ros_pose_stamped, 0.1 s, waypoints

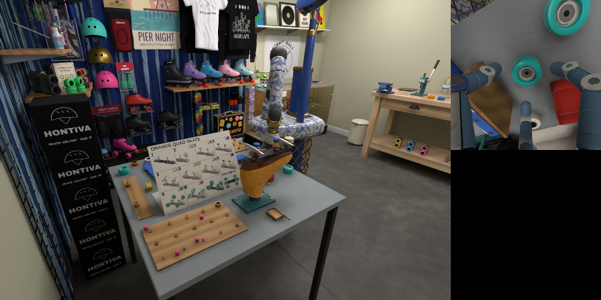R 269 323 839, 0 0 -100, 70 72 0, 76, tips 0 -46 147, 40 23 147, -40 23 147. Base. Camera 1003 1356 1424, -36 -84 -40, -92 40 0
pose: {position: {x: 0.2686, y: 0.3225, z: 0.8393}, orientation: {x: -0.375, y: -0.927, z: 0.001, w: 0.000}}
gripper: {position: 0.0758}
thumb: {thumb_x: 0.0000, thumb_y: -0.0456, thumb_z: 0.1469}
index: {index_x: 0.0399, index_y: 0.0229, index_z: 0.1466}
middle: {middle_x: -0.0399, middle_y: 0.0229, middle_z: 0.1466}
base: {forward: 0.0000, left: 0.0000, turn_left: 0.000}

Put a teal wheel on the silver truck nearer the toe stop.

pose: {position: {x: 0.2764, y: 0.3236, z: 0.8084}, orientation: {x: -0.374, y: -0.927, z: -0.001, w: 0.001}}
gripper: {position: 0.0759}
thumb: {thumb_x: 0.0000, thumb_y: -0.0453, thumb_z: 0.1469}
index: {index_x: 0.0397, index_y: 0.0234, index_z: 0.1470}
middle: {middle_x: -0.0388, middle_y: 0.0227, middle_z: 0.1471}
base: {forward: 0.0000, left: 0.0001, turn_left: 0.000}
